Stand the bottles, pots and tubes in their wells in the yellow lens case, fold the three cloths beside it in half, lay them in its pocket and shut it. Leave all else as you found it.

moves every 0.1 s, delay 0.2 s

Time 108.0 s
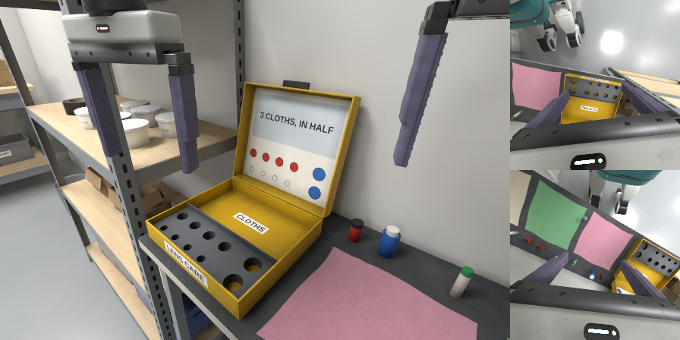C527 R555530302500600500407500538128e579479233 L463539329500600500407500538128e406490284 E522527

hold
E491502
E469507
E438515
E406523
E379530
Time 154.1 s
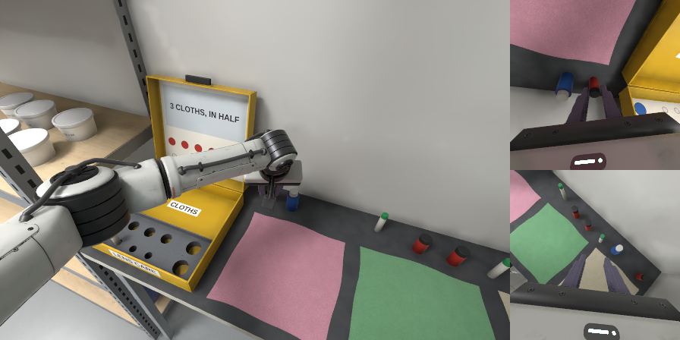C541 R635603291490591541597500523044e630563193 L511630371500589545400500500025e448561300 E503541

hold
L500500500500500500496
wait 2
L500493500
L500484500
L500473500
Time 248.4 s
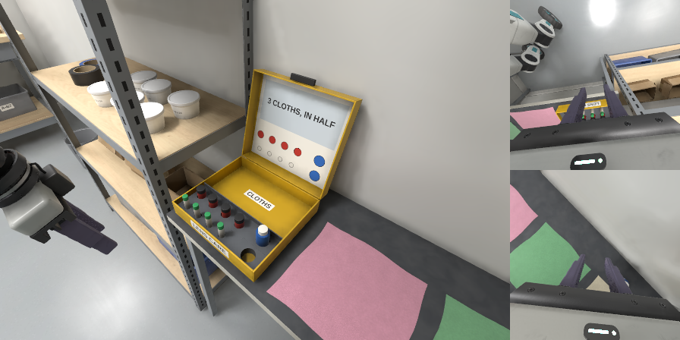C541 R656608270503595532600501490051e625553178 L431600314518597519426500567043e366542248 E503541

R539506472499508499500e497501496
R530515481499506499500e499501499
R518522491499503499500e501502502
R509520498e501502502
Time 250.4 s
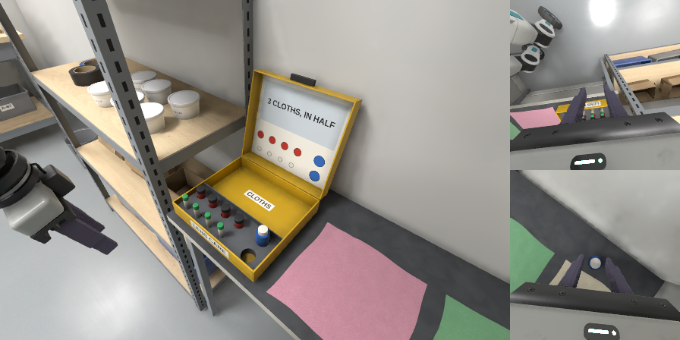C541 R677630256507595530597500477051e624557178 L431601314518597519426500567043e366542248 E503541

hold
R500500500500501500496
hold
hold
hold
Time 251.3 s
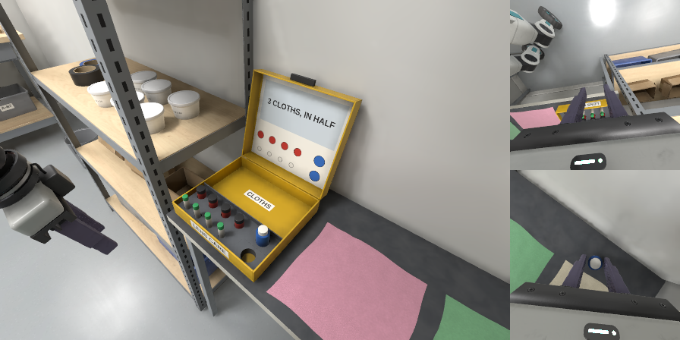C541 R677630256508595530597500476043e624557178 L431601314518597519426500567043e366542248 E503541

R500500500500500500496
hold
R500500500500500500496
hold
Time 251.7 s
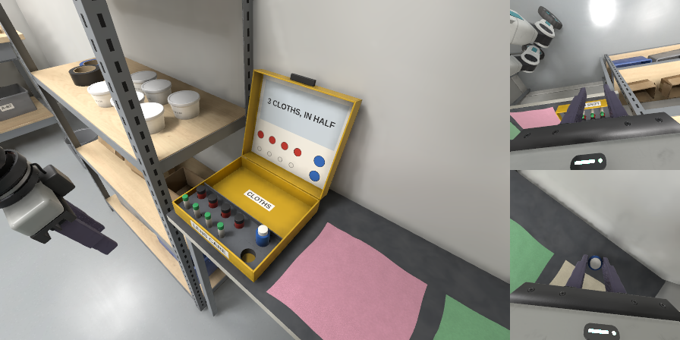C541 R677630256508595530597500476035e624557178 L431601314518597519426500567043e366542248 E503541

R500500500500500500496
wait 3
R500493500
R500483500
R499472500e500495498
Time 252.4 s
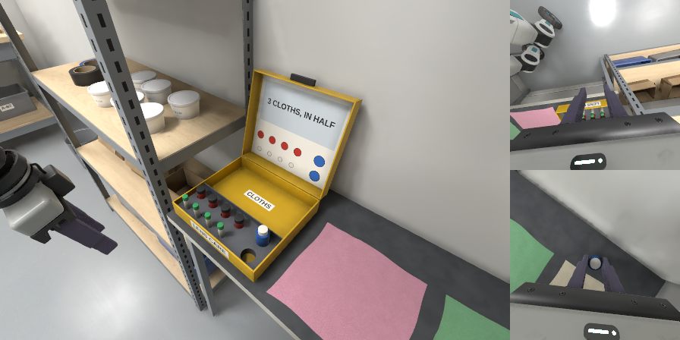C541 R677629256508595530597500476032e624557178 L431601314518597519426500567043e366542248 E503541

R498464501e501494499
R489463508e502495501
R477467518500501501500
R468478526500502500500
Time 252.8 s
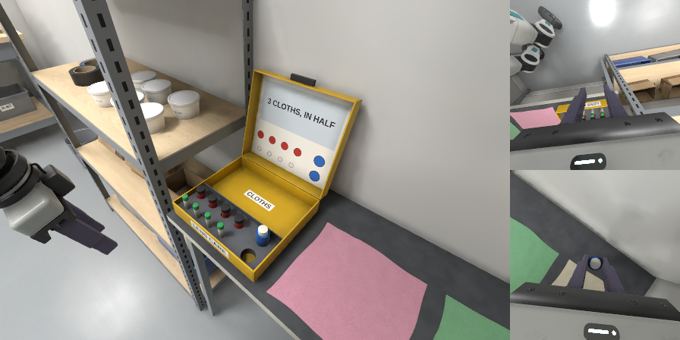C541 R676616257508595530597500476032e624554177 L431601314518597519426500567043e366542248 E503541

R462490529500503500500
R460497531500503501500e506498508
R460500532500502501500e509498514
R460500532500502500500e510498516
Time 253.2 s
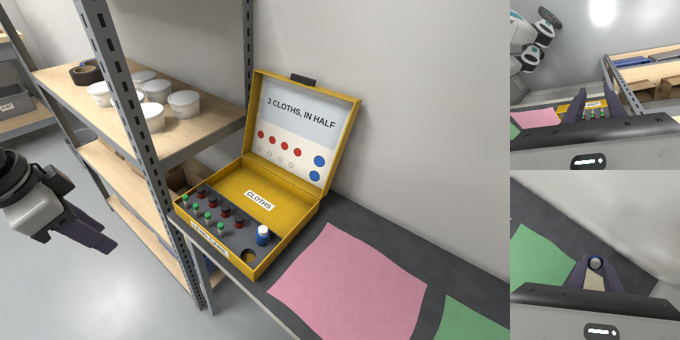C541 R661608268509595529596499473032e626552180 L431601314518597519426500567043e366542248 E503541

R459500531500503500500
R459499531501503501500
R459500531501503501500
R459500532500503501500
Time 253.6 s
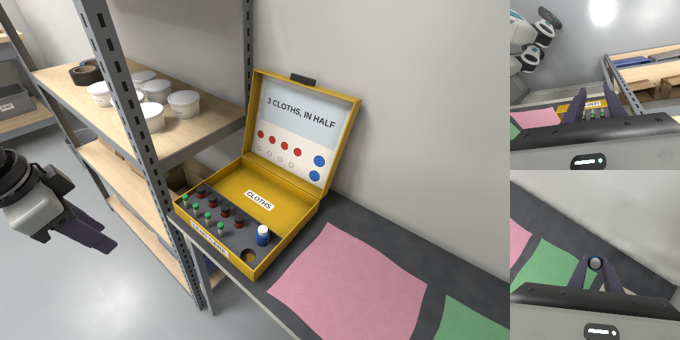C541 R643608282510595529595499469032e631549189 L431601314518597519426500567043e366542248 E503541

R459500532500502500500
R459500531500502500500
R460499531501503501500
R459499531501503501500
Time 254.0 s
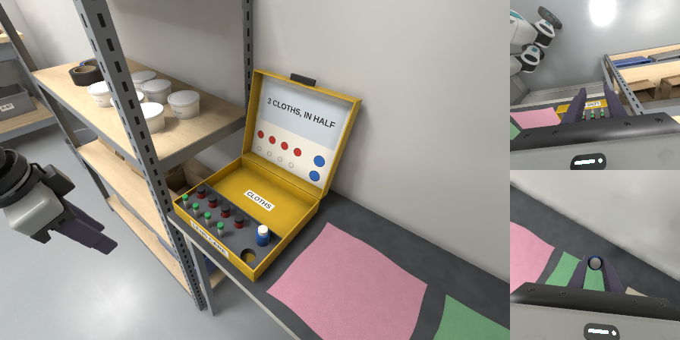C541 R624608296511595528594499465032e637543207 L431601314518597519426500567043e366542248 E503541

R459500530500503500500
R458500529500503500500
R457499528501503501500e491484553
R456499525501502501500
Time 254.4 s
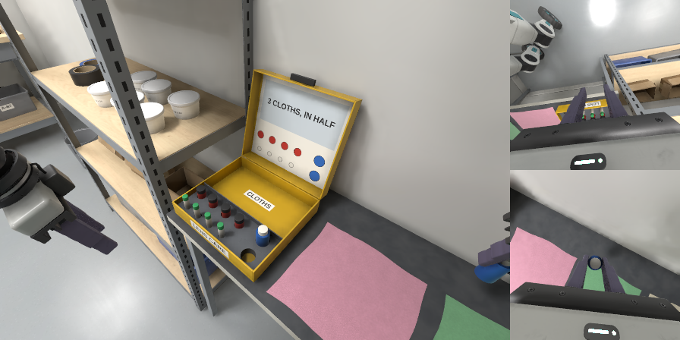C541 R606608309513595528592499460032e638538231 L431601314517597519426500567043e366542248 E503541

R455498523500502500500
R452500519500503500500
R451500517501503500500
R451500514500502501500e471492545
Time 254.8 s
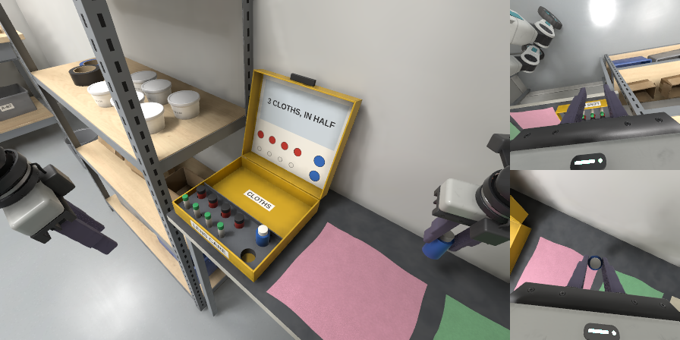C541 R586608320514595527590499457032e630532254 L431601314517597519426500567043e366542248 E503541

R450499511500502501500e468490542
R450498508501502500500
R449499506501502500500
R449500503500502501500
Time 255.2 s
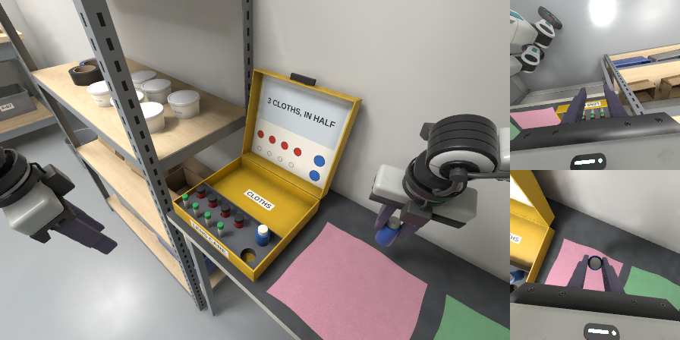C541 R564608326515595527588499453032e616528273 L431600314517597519426500567043e366542248 E503541

R449499501500502501500
R449499499500502500500
R448499498500502500500e456498524
R449499498e455497520
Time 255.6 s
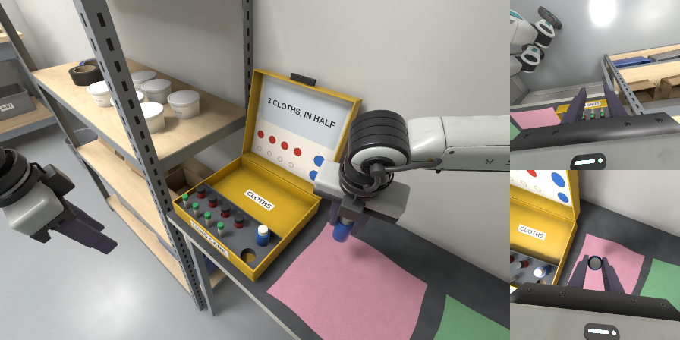C541 R541608327516595527587500450032e598528287 L431600314517597519426500567043e366542248 E503541

R449499497501502501500
R449499496
R449500497500502500500
R451508497
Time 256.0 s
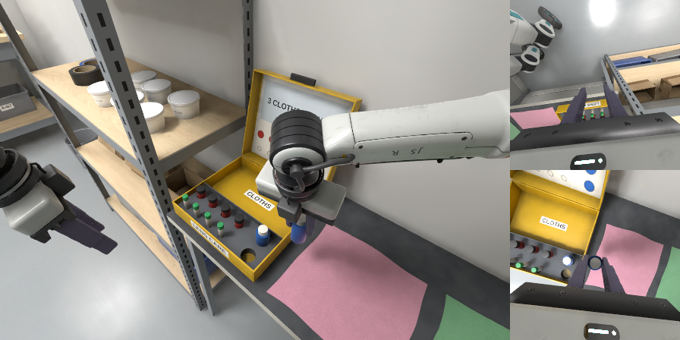C541 R515607325517595526585500447032e577528295 L431601314517597519426500567043e366542248 E503541

R456516497500501501500
R473523499501501501500
R490527500
R498523500
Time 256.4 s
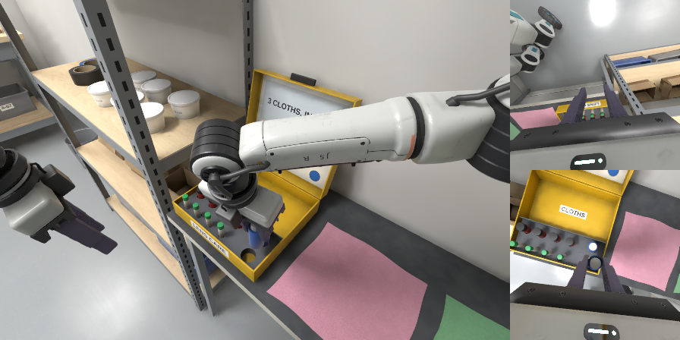C541 R498612324518595525583499445032e558533297 L432601314518597519426500567043e366542248 E503541

R500515500
R500507500
hold
hold
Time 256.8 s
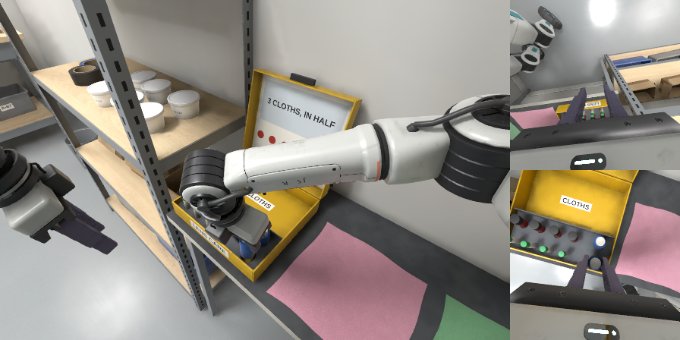C541 R497621324517595526583500445032e557537298 L431600314518597519426500567043e366542248 E503541

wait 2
R500500500
R501501500
R501503500
R501504500
R500504500
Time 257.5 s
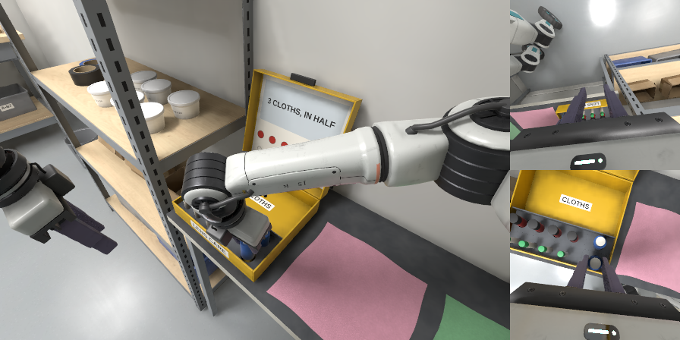C541 R497621324517595526583500445032e558538298 L431601314518597519426500567043e366542248 E503541

R500504500
R500504500
R500505500
R499506500
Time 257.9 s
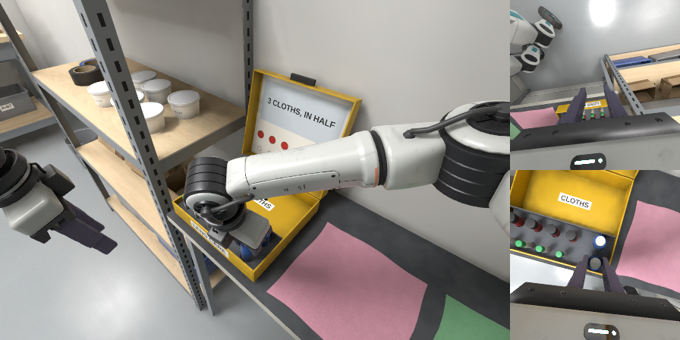C541 R497623324517595526583500445032e557539298 L431601314518597519426500567043e366542248 E503541

R499506500
R500505500
R501505500
R501505500
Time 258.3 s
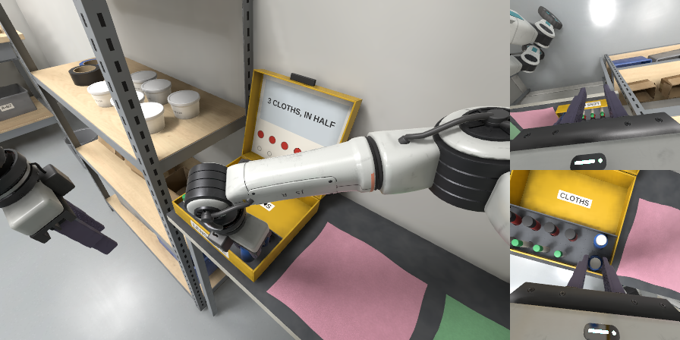C541 R497626324517595526583500445032e557540298 L431601314518597519426500567043e366542248 E503541

R500504500
hold
R500501500
R500501500
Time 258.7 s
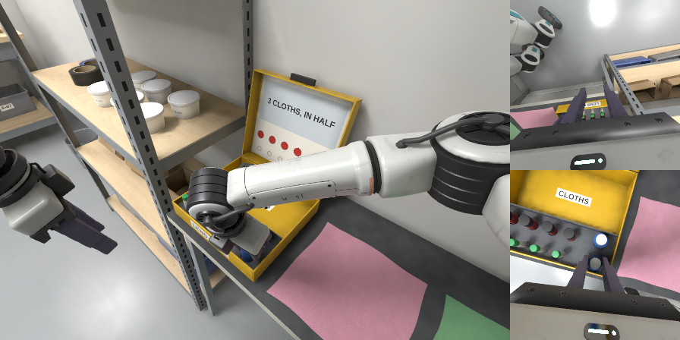C541 R497628324517595526583500445032e557541298 L431601314518597519426500567043e366542248 E503541

hold
hold
R500500500500500500510
R500500500500500500507
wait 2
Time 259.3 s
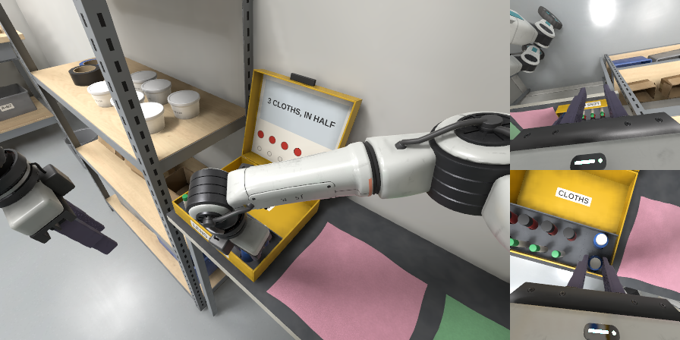C541 R497628324517595526583500445040e557541298 L431601314518597519426500567043e366542248 E503541

hold
hold
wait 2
R500493500 L505500501500502500500
R500484500 L510501501499505501500
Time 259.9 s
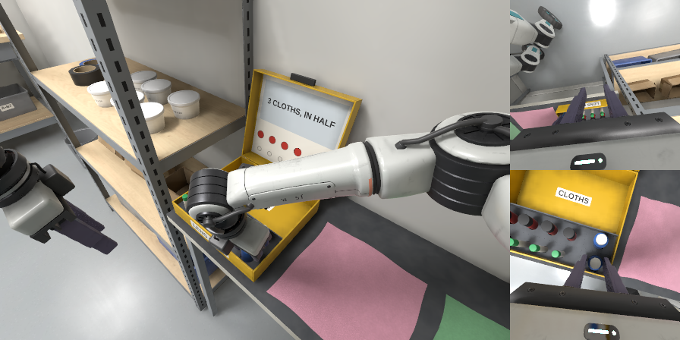C541 R497628324517595526583500445039e557541298 L432601314518597519426500567043e366542248 E503541

R502474499500498500500 L516502502499508501500
R506469498499496501500 L522502504499510501500
R513475496498491501500 L527502504499512502500
R520485493497486501503e532485497 L530502504498513502503
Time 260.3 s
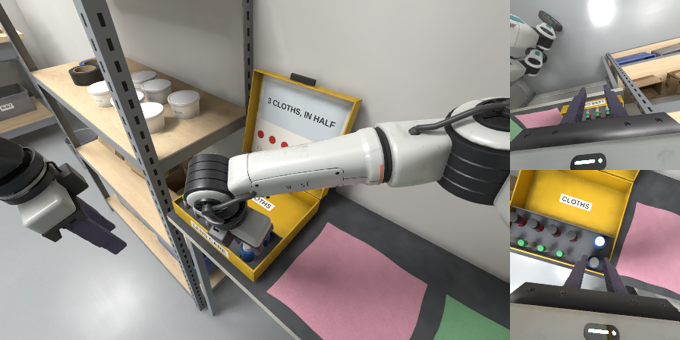C541 R498617324516595526585500447039e561536298 L438601315518597516434500575043e369544256 E503541

R522493492497484501500 L531502505498514502500
R522497491496483501500 L530502505499514502500e520502531
R522498491496483501500 L530502505499514502500
R523498491497484501504 L530503504499515502500
